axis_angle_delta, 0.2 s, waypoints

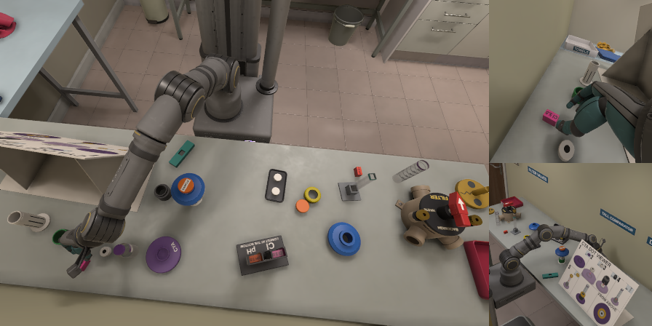R 615 -300 49, 45 -14 -88, -31 -95 0, 17, tips 13 18 104, 13 60 105, 6 37 62. Base. Camera 596 114 680, -42 -2 -91, -10 99 3

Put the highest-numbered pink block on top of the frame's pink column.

position: 1.7 -0.3 -2.0; rotation: -0.01 0.54 0.84 1.0; thumb: 0.0 0.1 0.0; index: 0.0 0.0 0.0; middle: 0.0 0.0 0.0
base: 0.0 0.0 0.0
